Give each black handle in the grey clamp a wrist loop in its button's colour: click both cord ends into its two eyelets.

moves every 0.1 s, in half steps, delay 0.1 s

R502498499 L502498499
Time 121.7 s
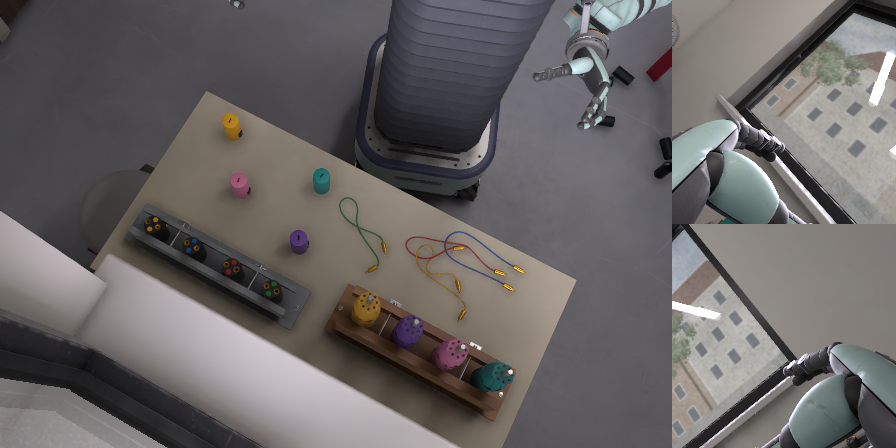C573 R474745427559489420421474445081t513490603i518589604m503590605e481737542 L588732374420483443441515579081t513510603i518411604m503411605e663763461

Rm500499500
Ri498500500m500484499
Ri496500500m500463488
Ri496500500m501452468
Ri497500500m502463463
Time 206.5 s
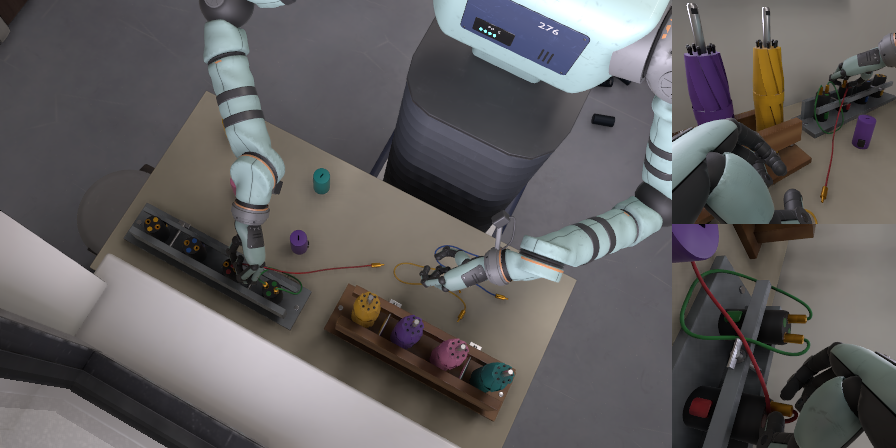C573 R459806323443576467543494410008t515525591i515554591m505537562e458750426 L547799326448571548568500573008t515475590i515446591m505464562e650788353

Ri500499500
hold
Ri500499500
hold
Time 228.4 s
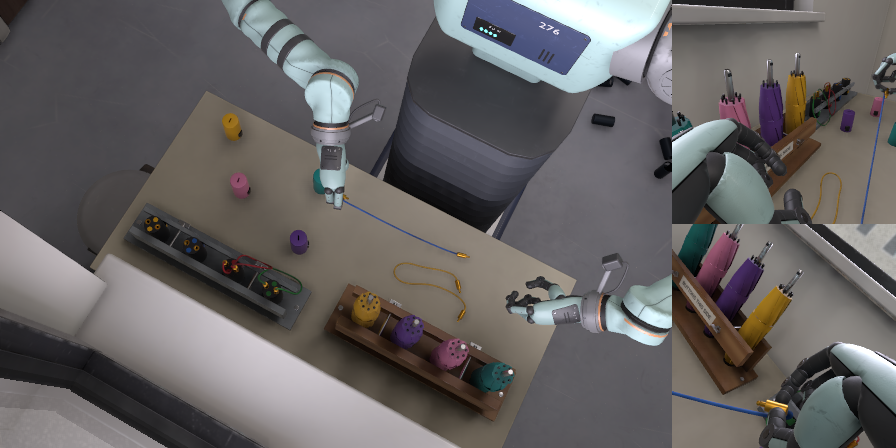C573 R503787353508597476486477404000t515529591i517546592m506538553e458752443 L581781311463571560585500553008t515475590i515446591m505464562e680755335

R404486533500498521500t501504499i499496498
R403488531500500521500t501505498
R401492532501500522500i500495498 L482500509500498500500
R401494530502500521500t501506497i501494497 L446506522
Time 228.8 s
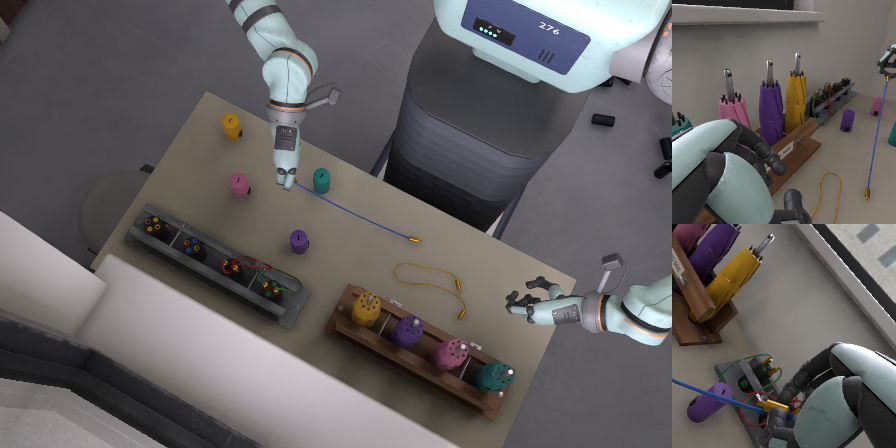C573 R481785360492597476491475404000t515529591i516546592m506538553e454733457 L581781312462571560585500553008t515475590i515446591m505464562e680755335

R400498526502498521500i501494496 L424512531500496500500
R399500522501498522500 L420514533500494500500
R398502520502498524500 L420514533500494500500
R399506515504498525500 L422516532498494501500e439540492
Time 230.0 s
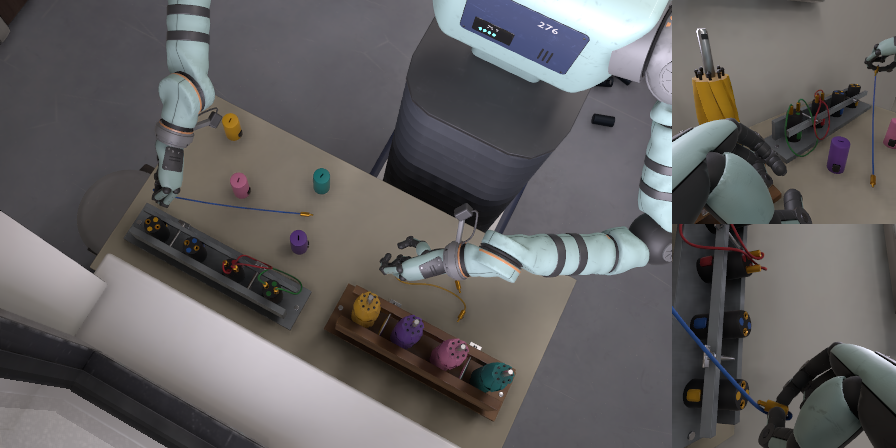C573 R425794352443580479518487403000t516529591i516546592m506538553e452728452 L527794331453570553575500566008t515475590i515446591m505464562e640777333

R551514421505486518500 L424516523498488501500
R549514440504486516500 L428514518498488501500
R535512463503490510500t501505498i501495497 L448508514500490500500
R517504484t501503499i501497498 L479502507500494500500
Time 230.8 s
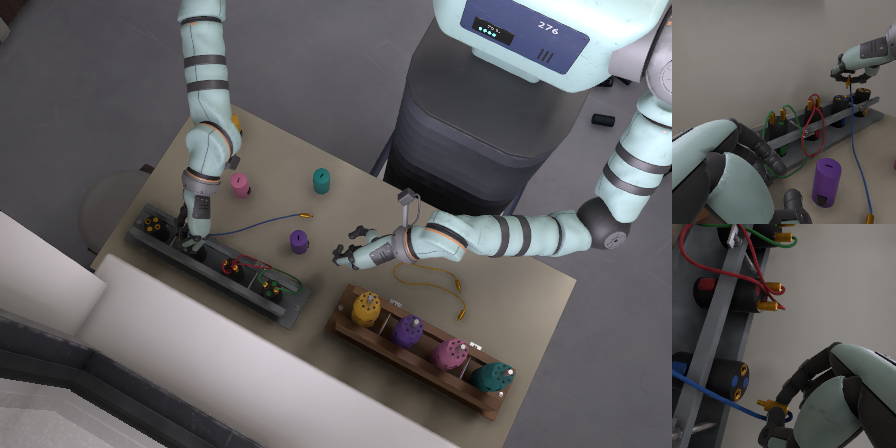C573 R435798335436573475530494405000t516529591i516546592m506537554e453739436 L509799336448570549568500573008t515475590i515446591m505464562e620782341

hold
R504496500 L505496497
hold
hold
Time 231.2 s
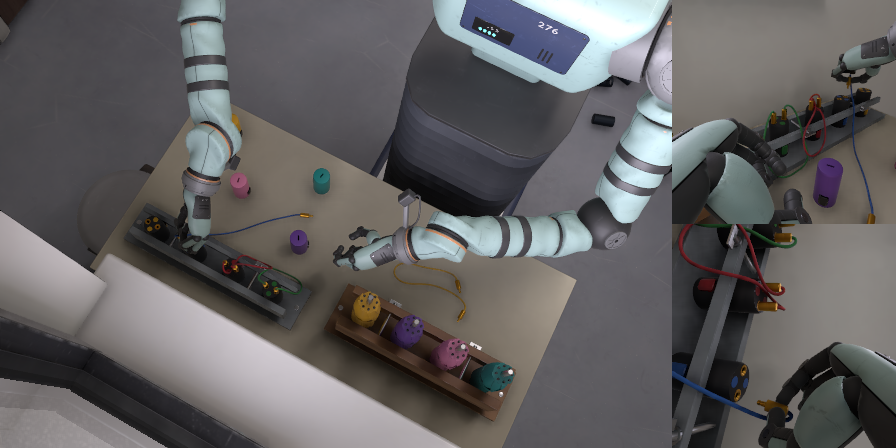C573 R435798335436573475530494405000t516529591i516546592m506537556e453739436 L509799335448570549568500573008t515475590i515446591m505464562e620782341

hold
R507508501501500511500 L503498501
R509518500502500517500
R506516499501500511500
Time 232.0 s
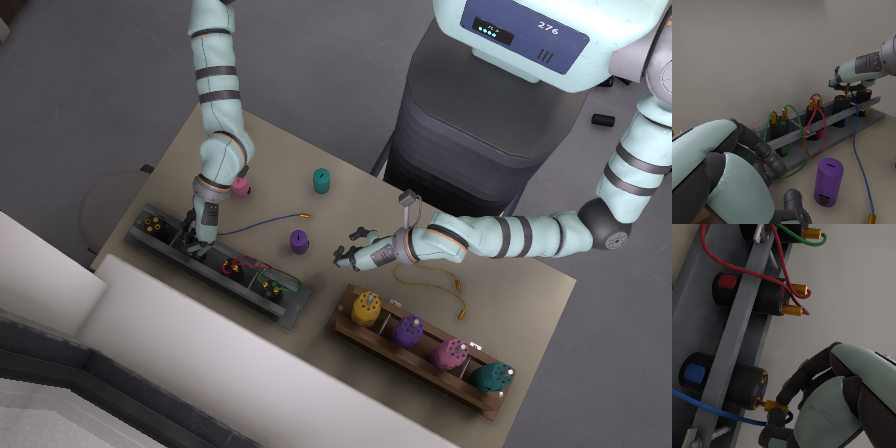C573 R436803335429568481524498403000t516529591i516546592m506537556e455745434 L509799335448570548568500573008t515475590i515446591m505464562e621782341

R503500501500530500500
R503500501500518500500t501504498i500496498
Rm500501499
Rt502505498i501495498m500501498
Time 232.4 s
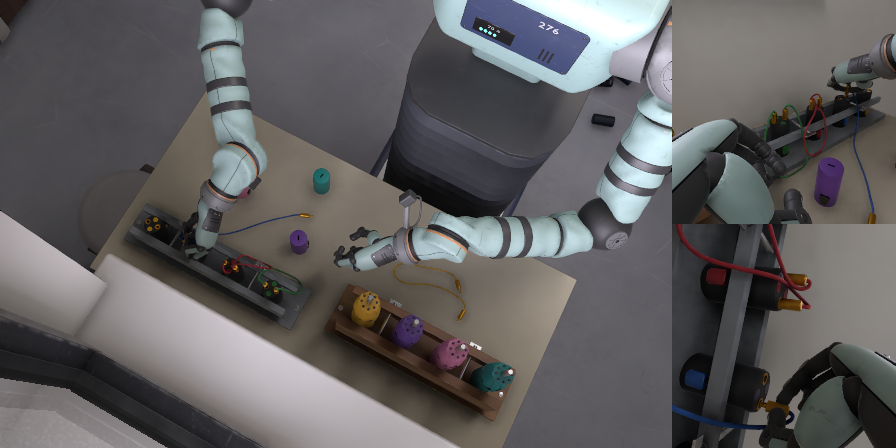C573 R436803335427568494507498400000t515529591i516546591m506537556e458750431 L509799335448570549568500573008t515475590i515446591m505464562e621782341

Rt501506497i501494497
Rt502508496i502492496
R503498501t502515492i503487491
R503500501t503520488i504482486
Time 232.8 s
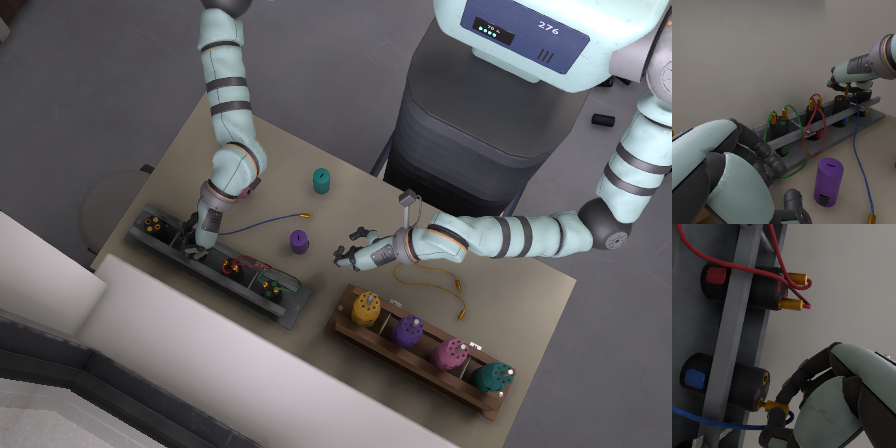C573 R436803335427568493507498400000t516529591i517546592m506538554e458750431 L509799335448570548568500573008t515475590i515446591m505464562e620782341

R502504504500488500500t503520487i503481485
R502504504498474501500m500500499
R500506504501468502500
R500510504500470500500
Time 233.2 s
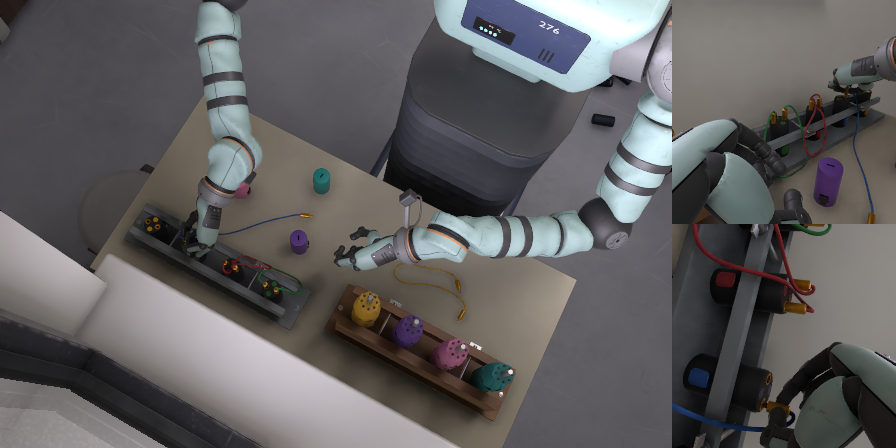C573 R436804335428567484519497402000t515530590i515546592m506538553e457749433 L509799335448570548568500573008t515475590i515446591m505464562e620782341

R499510503500480500500
R499512503
R499510503
R499510503
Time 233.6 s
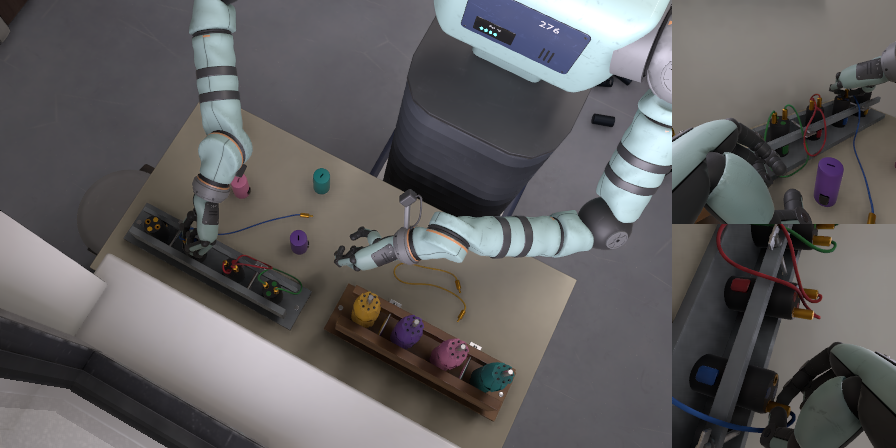C573 R436805335430567476531498405000t515530590i515546592m506538553e456746435 L509799335448570548568500573008t515475590i515446591m505464562e620782341

hold
hold
R501504502501500497500
R503498501502500495500t503515492i504484489
Rt501505498i501494497
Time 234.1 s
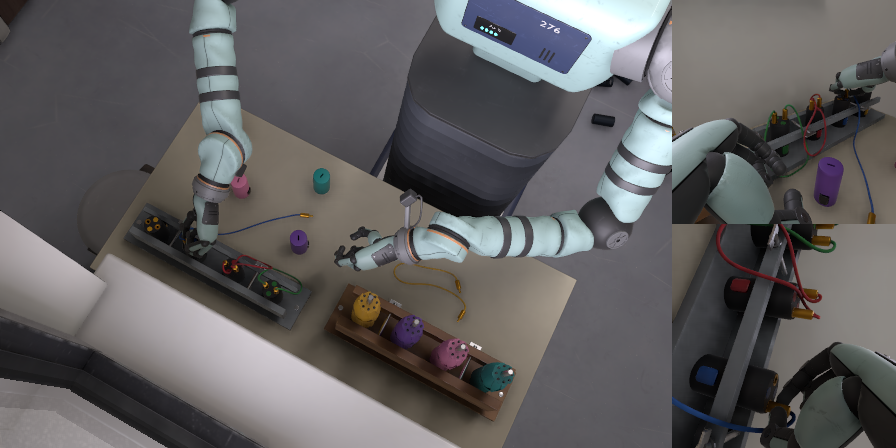C573 R436805335430568476530497405000t515530590i515546592m506538553e455746435 L509799335448570549568500573008t515475590i515446591m505464562e620782341

Rt500499500i500501500
hold
Rt500498500i500502500
Rt500497500i500503500
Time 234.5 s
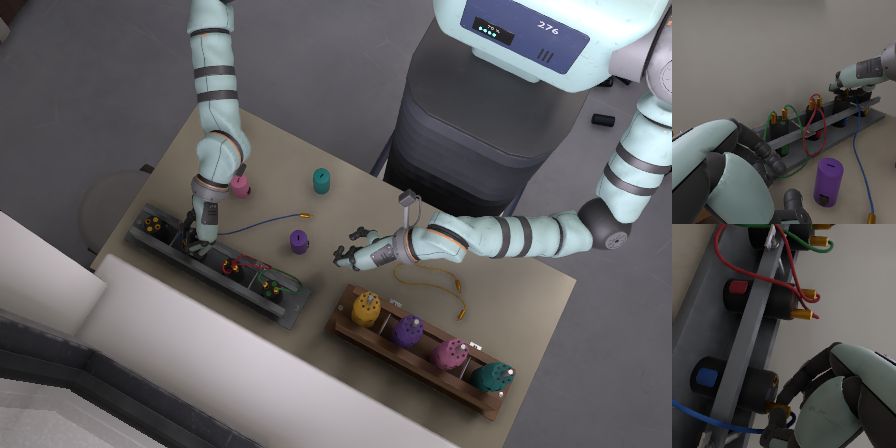C573 R436805335432569476530497405001t515529590i515547592m506538553e455745435 L509799335448570548568500573008t515475590i515446591m505464562e620782341

Rt500494500i499507499m500500501
Rm500499505
Rt500498500m500500505
Ri500501500m500500505
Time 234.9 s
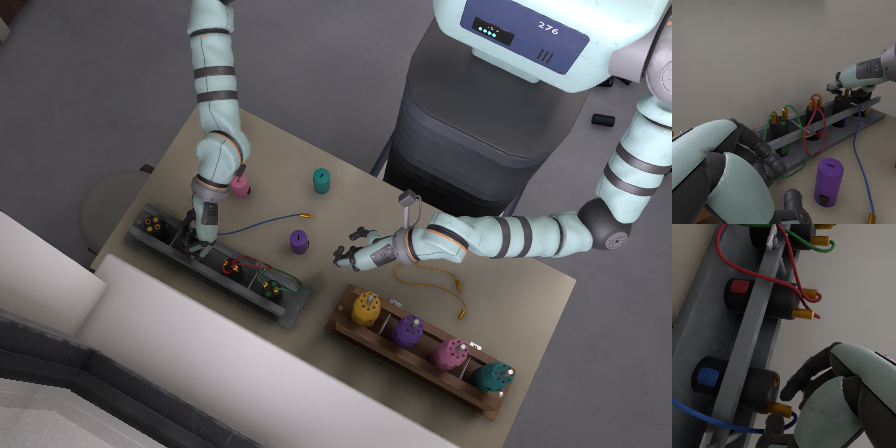C573 R436805335432569476530497405009t515524590i515553592m506537556e455745435 L509799335448570548568500573008t515475590i515446591m505464562e621782341

Rt500501500m499500505
hold
hold
R503480501
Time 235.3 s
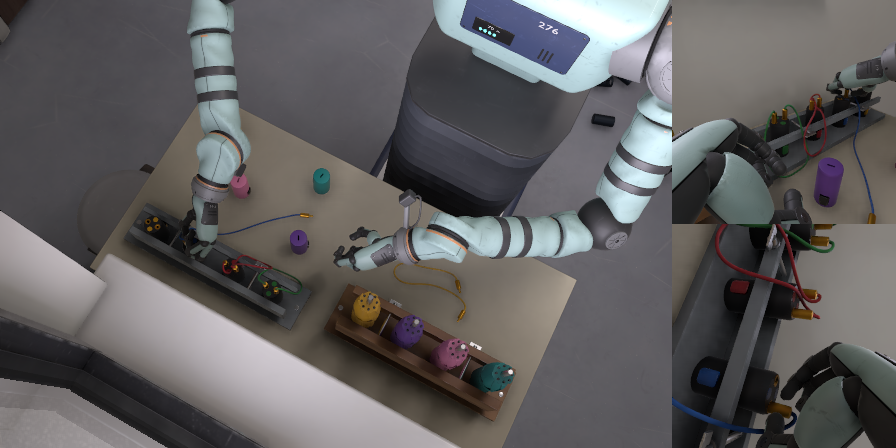C573 R436805335432569476530497405008t515525590i515554592m505537561e455745435 L509799335448570548568500573008t515475590i515446591m505464562e621782341

R504464503499500498500m500500501
R514456506500498491500
R525454509501496481500
R534464513502498474500
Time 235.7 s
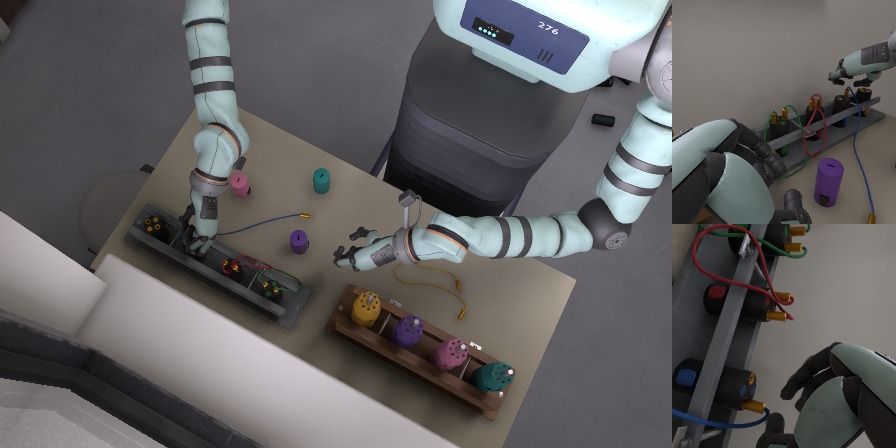C573 R438798336436572475531496405008t515525590i515554592m505537562e454741436 L509799335448570549568500573008t515475590i515446591m505464562e621782341

R542480516503502467500
R546494519504506464500e494470506
R546500519503512467500
R544506519501516468500
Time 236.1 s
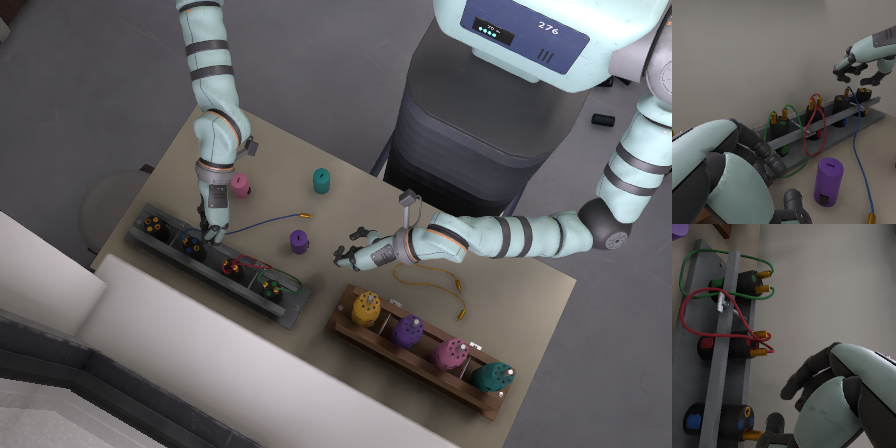C573 R447796340454586479527490404008t515525590i515554592m505537562e452732438 L509799335448570549568500573008t515475590i515446591m505464562e621782341

R542510519501520468500
R540514520500522470500
R539516518499522473500
R536516517499524473500
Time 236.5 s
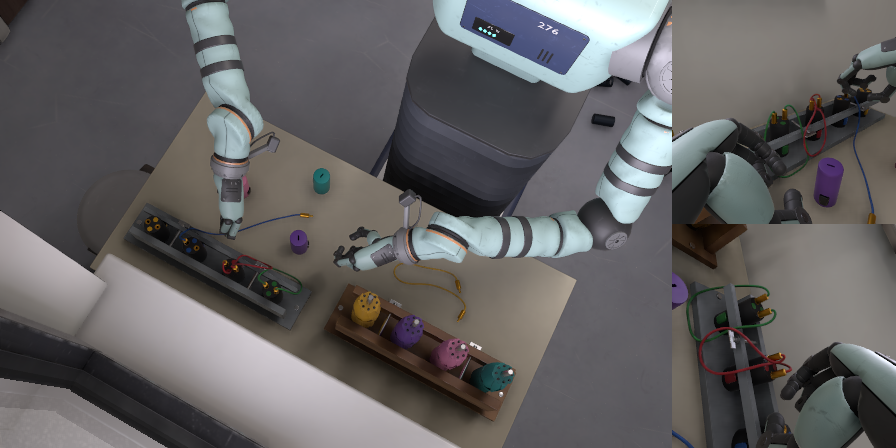C573 R457799344473595485508486401008t515525590i515554592m505537562e452734441 L509799335448570549568500573008t515475590i515446591m505464562e621782341

R534516518498524474500
R533518519495524473500
R533520519495524473500
R534518521495524473500
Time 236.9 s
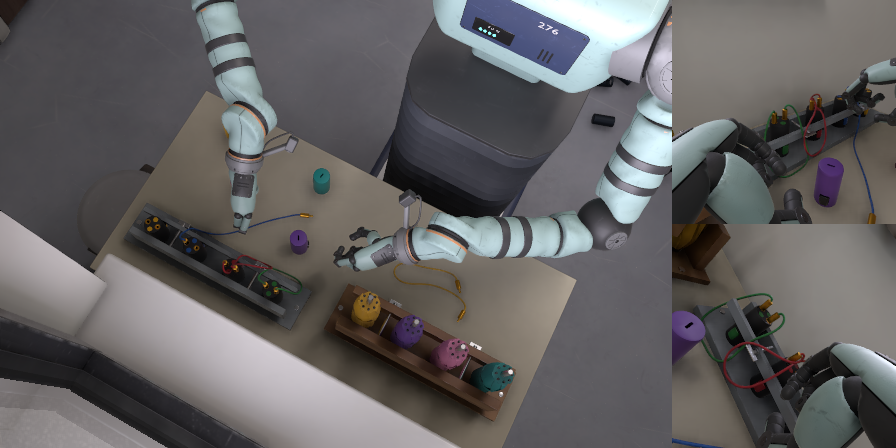C573 R464804348491599486486485402008t515525590i515554592m505537562e454739444 L509799335448570549568500573008t515475590i515446591m505464562e621782341

R531520524495524473500
R531520524494520472500
R531520524493518470500
R529520525492514468500
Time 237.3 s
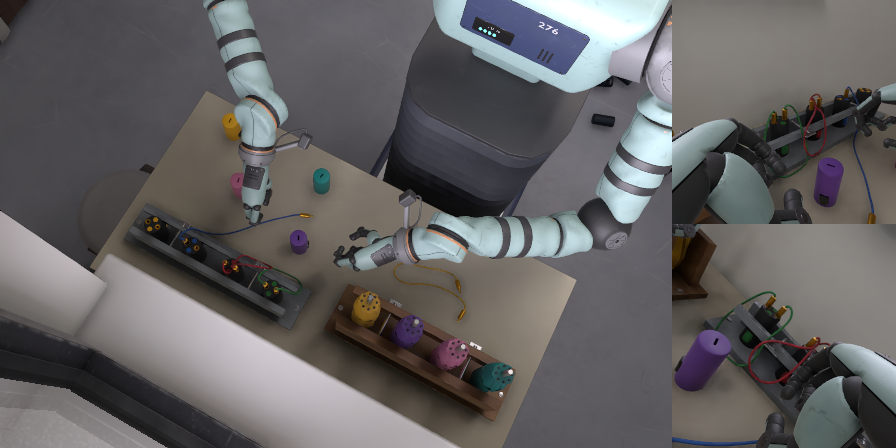C573 R472809353510598482467486407008t515525590i515554592m505537562e456746450 L509799335448570549568500573008t515475590i515446591m505464562e621782341

R527518526491510466500
R526518527493504465500
R525516525496500466500
R520512521497494470500
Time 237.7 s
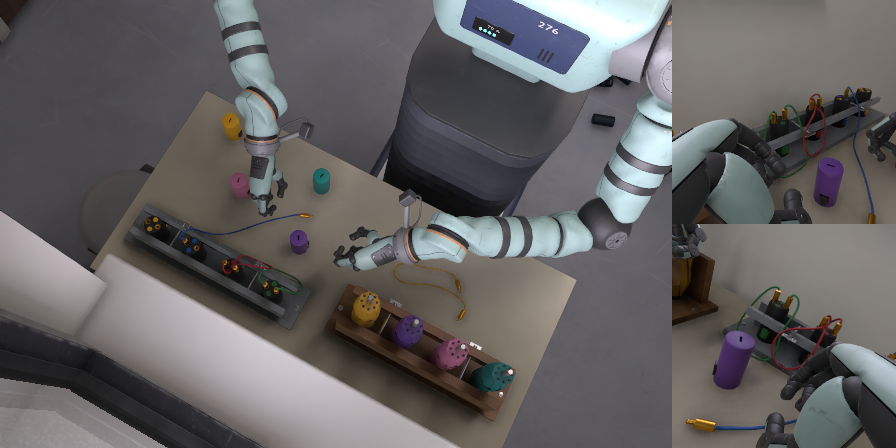C573 R478813358534591475458491410008t515525590i515554592m505537562e459748457 L509799335448570548568500573008t515475590i515446591m505464562e621782341

R516510517498490474500
R510508510499490478500
R506506506500492484500
R504504503501492488500
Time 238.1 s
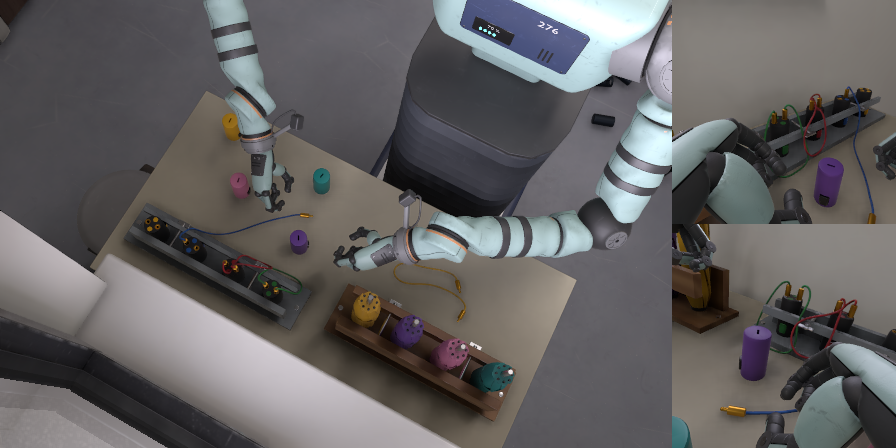C573 R481816361552582477463498407008t515525590i515554592m505537562e456742454 L509799335448570548568500573008t515475590i515446591m505464562e621782341

R502502504502494490500
hold
hold
hold
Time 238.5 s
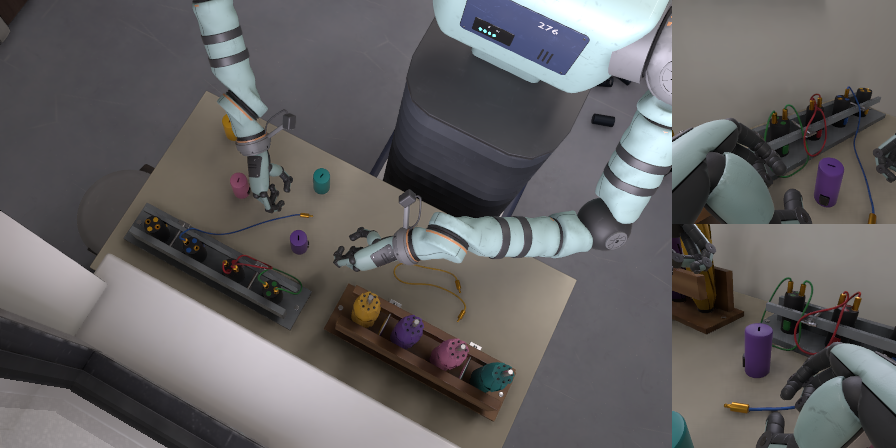C573 R481817361557579479465500406008t515525590i515554592m505537562e453734446 L509799335448570549568500573008t515475590i515446591m505464562e621782341

hold
hold
R505498502
hold
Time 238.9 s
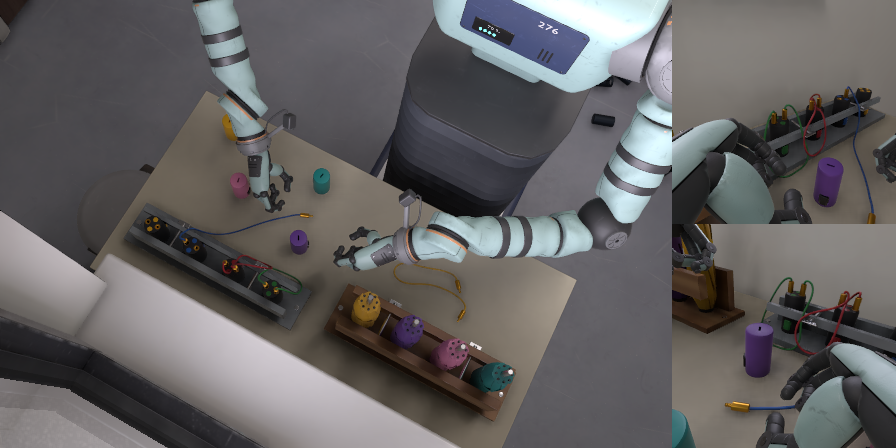C573 R481817362557579479466500406008t515525590i515554592m505537562e453734446 L509799335448570549568500573008t515475590i515446591m505464562e621782341

hold
hold
R523508483
R542520469
R540526472500502500500
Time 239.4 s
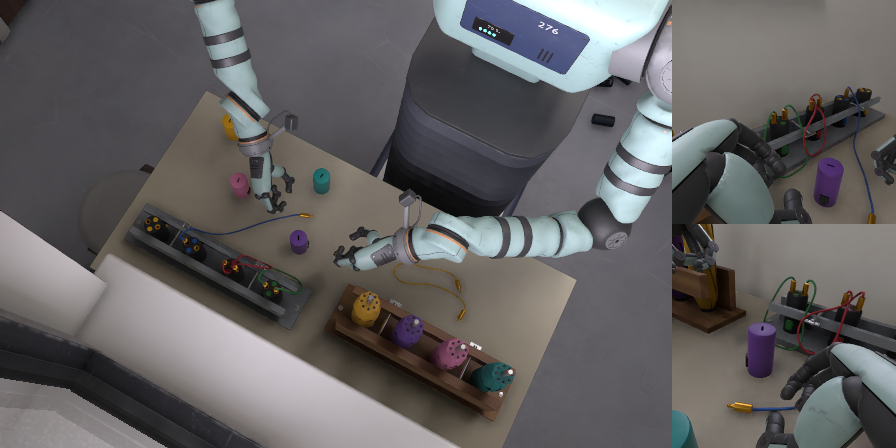C573 R483818360557579479466500406008t515525590i515554592m505537562e453738446 L509799335448570548568500573008t515475590i515446591m505464562e621782341

R528528481497504499500
R518524488
R511518494
R505514497
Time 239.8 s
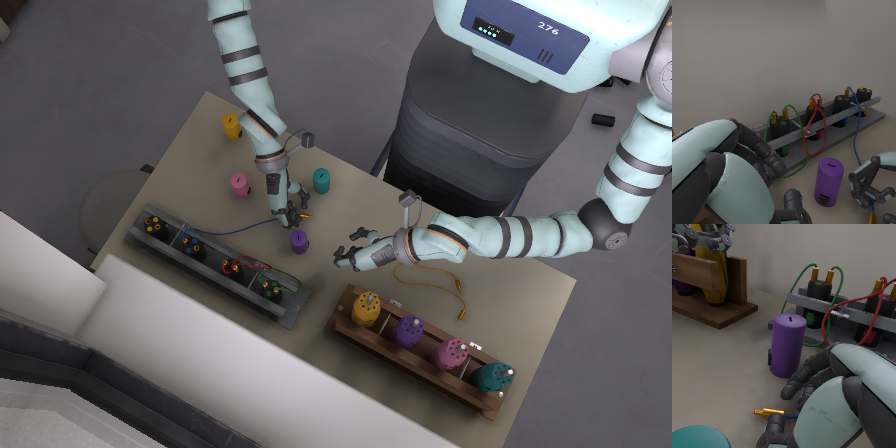C573 R490825355557579478464500407008t515525590i515554592m505537562e458751446 L509799335448570548568500573008t515475590i515446591m505464562e621782341

R503510501
R503502501
R503500501501500502500
hold
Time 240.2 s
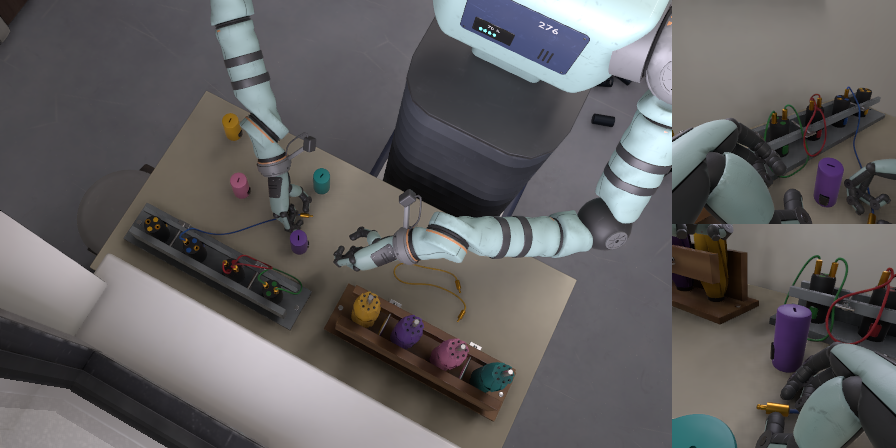C573 R490827355557579478464499407008t515525590i515554591m505537562e458753446 L509799335448570548568500573008t515475590i515446591m505464562e620782341

Rt500502500i500498500
Rt499504500i500495500
hold
Ri500495500
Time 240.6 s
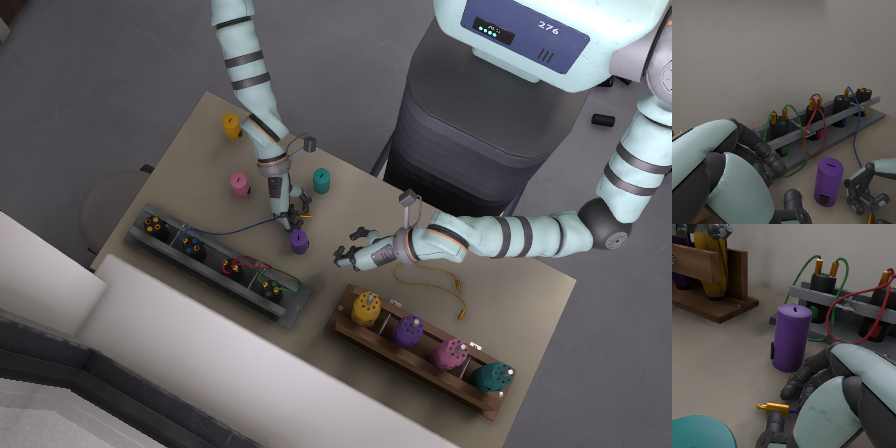C573 R490827355557579478464500407006t515526590i515553591m505537562e459753446 L509799335448570548568500573008t515475590i515446591m505464562e620782341

Rt500502500i501495500
hold
Rt499497500i500495500
Rt500500499i500498499
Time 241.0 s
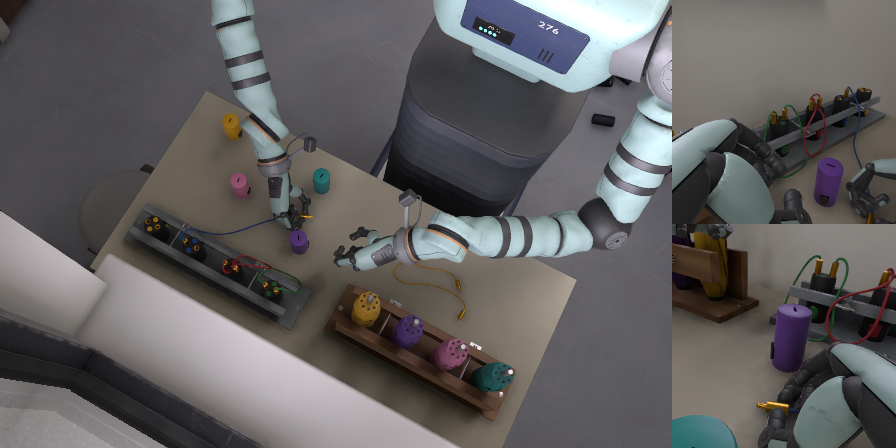C573 R490827355557579478464500407001t515528590i516547592m505537562e459753446 L509799335448570548568500573008t515475590i515446591m505464562e620782341

Rt500504499i501497498m500500498
Rt500507498i501495497m500500497
hold
Rt500506498m500500497
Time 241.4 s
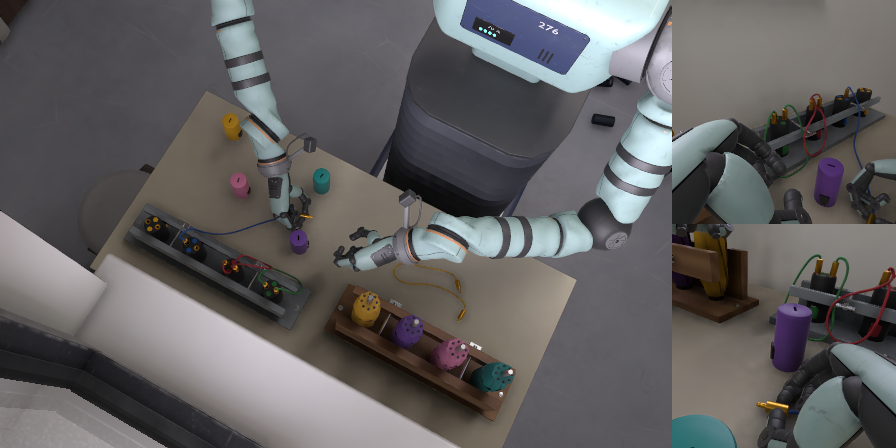C573 R490827355557579478464500407000t516528590i516546591m505537560e459753446 L509799335448570548568500573008t515475590i515446591m505464562e620782341

Ri501495498
Rm500500497
hold
R503498501
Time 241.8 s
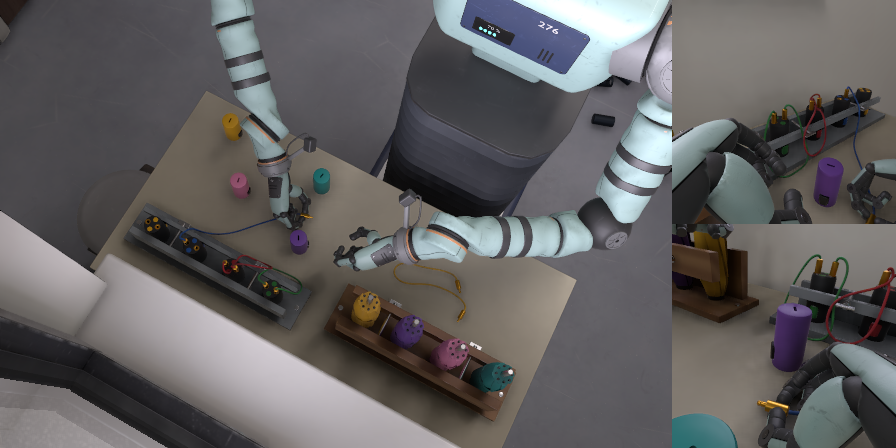C573 R490827355557579478464500407000t516529590i516545591m505537557e459753446 L509799335448570549568500573008t515475590i515446591m505464562e620782341

R503490501m500500498
R503478501501500502500
R495458498498498505500t500504498i500497498m500500498
R485444497497494511500t500502499i500498499m500501499
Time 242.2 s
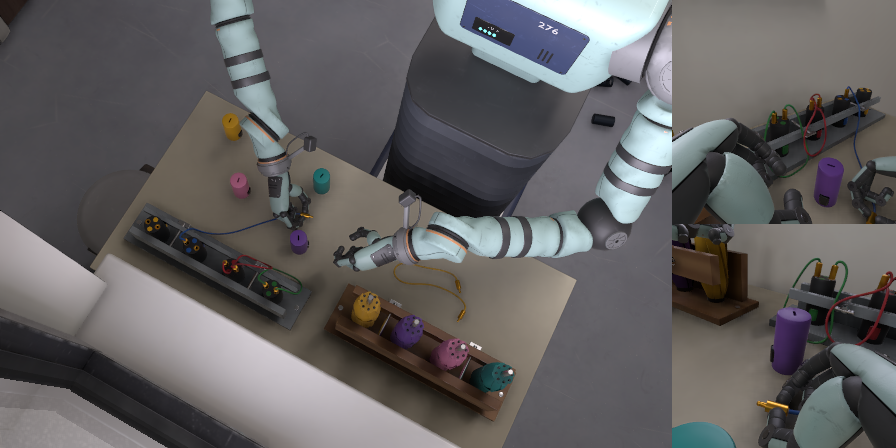C573 R490825355557580478464500407000t515529590i516545591m505537555e458752447 L509799335448570549568500573008t515475590i515446591m505464562e620782341

R476438493495488521500
R469440489495486530500m500500501
R467446486495486532500
R469452485495486532500
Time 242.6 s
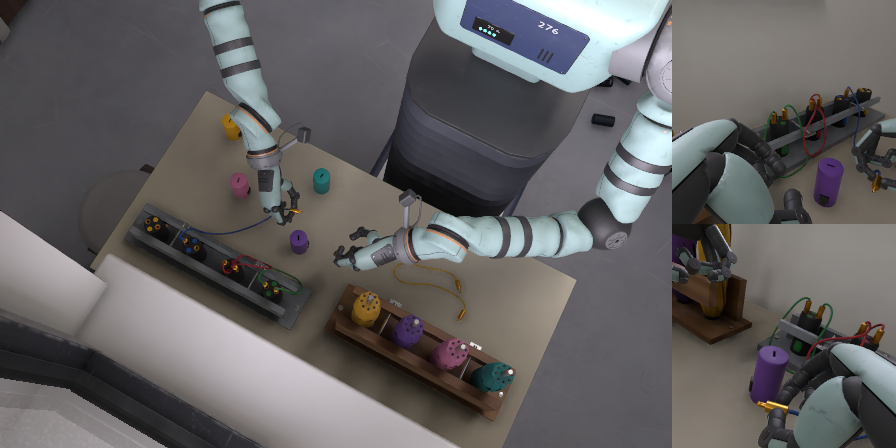C573 R484813353545587479472492404001t515528590i516546591m505537554e455743447 L509799335448570548568500573008t515475590i515446591m505464562e621782341

R474458485495488534500
R475462484494490535500
R474466482494492535500
R474468482496492536500
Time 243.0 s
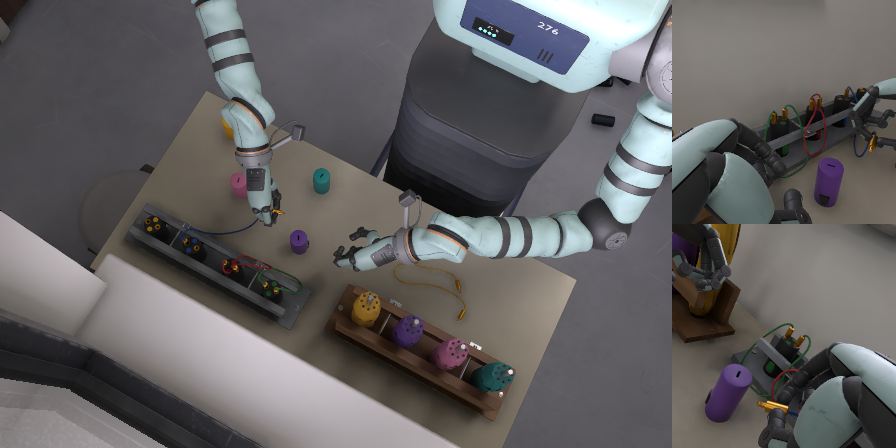C573 R476804349524595479484482403000t515528590i516546591m505537555e453737446 L509799335448570549568500573008t515475590i515446591m505464562e621782341

R476472481498492535500e495486482
R476474481498492535500
R474476482497492538500
R474476482497494538500
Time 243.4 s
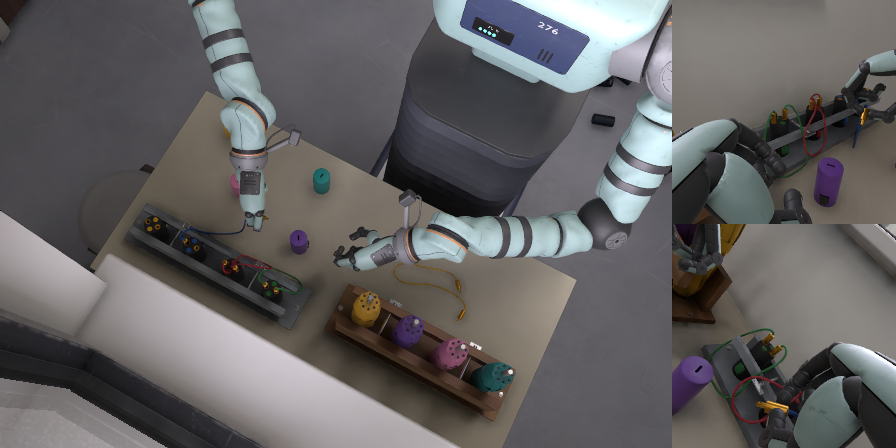C573 R469799345499597477496477403000t515528590i516546591m505537555e452735444 L509799335448570549568500573008t515475590i515446591m505464562e621782341

R473478483498494535500
R472482481501492536500
R469486480501492536500
R466488482499494537500
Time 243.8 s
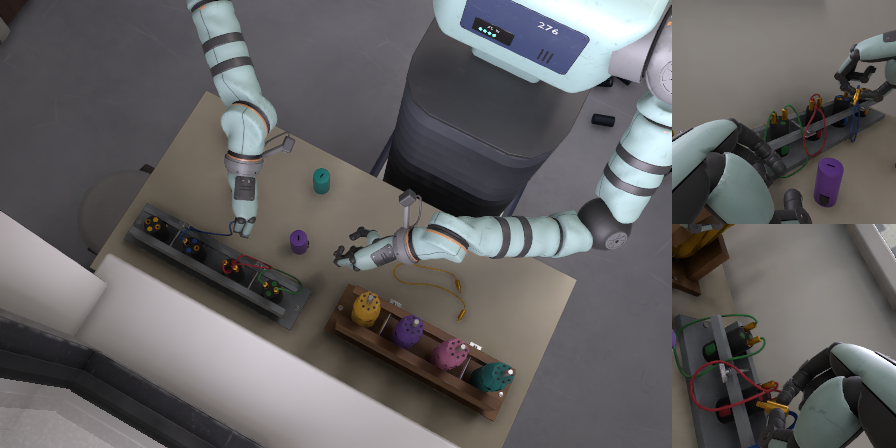C573 R462795340473593476509477403000t515528590i516546591m505537555e452735441 L509799335448570548568500573008t515475590i515446591m505464562e621782341

R461490482499494537500t500503499m500500501
R458494481501492536500t500504498i500497498
R455500483503492535500t500505498i500496498m500501499
R451506485503492535500i501496498
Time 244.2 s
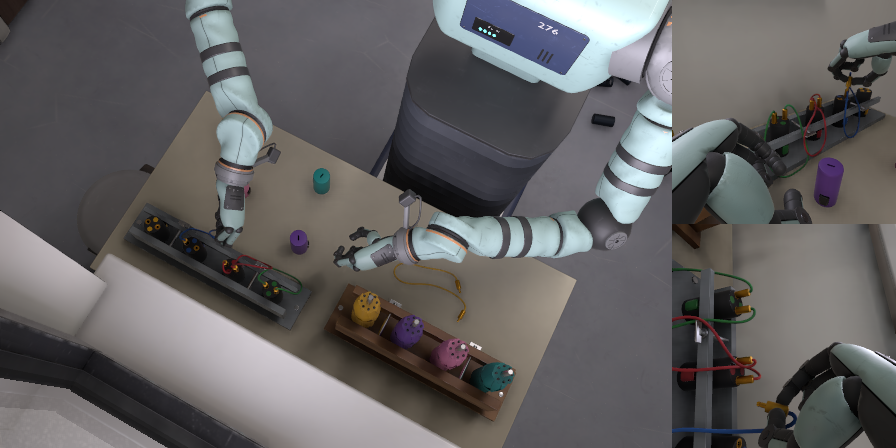C573 R452793336450582474520481404000t515528590i516546591m505537556e452736437 L509799335448570548568500573008t515475590i515446591m505464562e621782341

R456518485504490534500t500506497i501495497m500501498
R465526489504490529500
R482516496502494517500t501507497i501494497m500500499
R496502500t501506498i501495498
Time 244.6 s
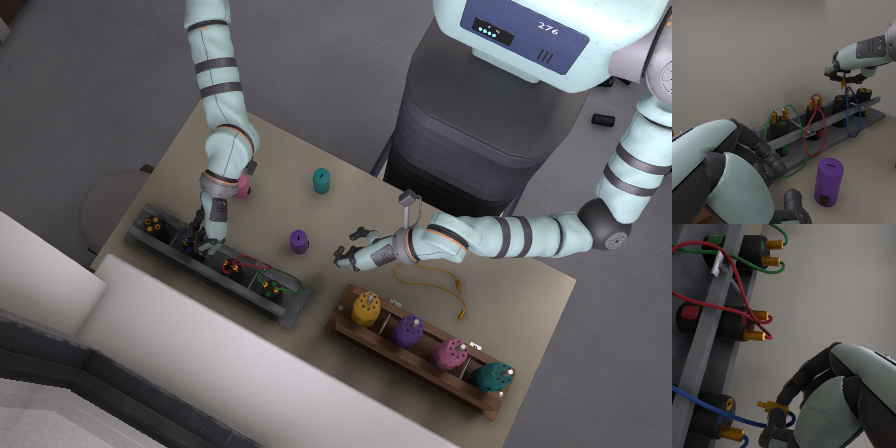C573 R441797332433569472531491405000t515529590i516546591m505538554e453740434 L509799335448570548568500573008t515475590i515446591m505464562e621782341

Rt500504499i500497499
Rt500503499m500500501
Rm500499502
hold
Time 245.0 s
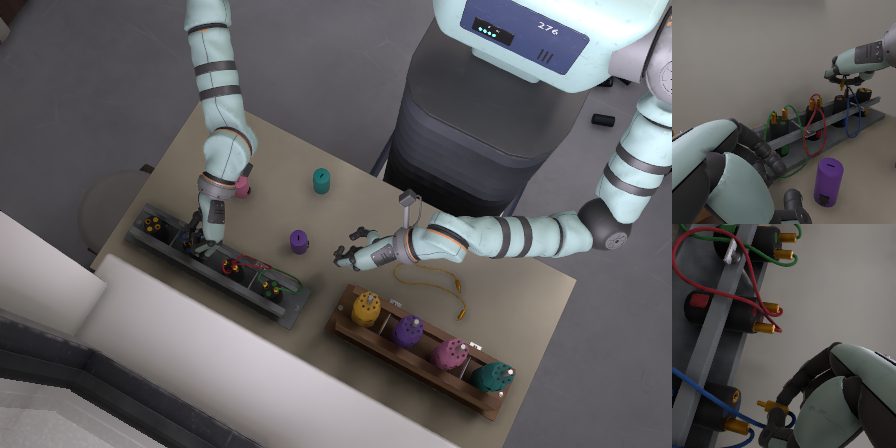C573 R440798332432567471531491405000t515529591i516546592m505538553e454740434 L509799335448570548568500573008t515475590i515446591m505464562e621782341

hold
R501496502
hold
hold
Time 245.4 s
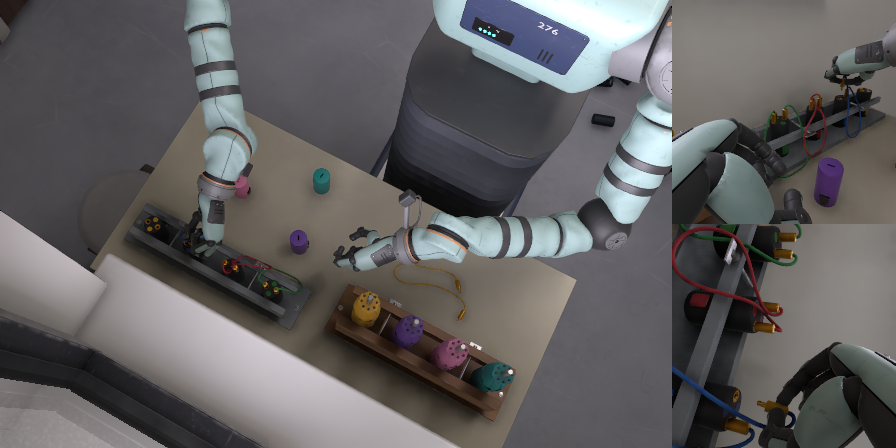C573 R440798332432567471531491405000t516529591i516546592m505537555e453740434 L509799335448570548568500573008t515475590i515446591m505464562e621782341

hold
R504508500502500508500
R506520499504500512500
R506518499502500508500
R505510502500502504500
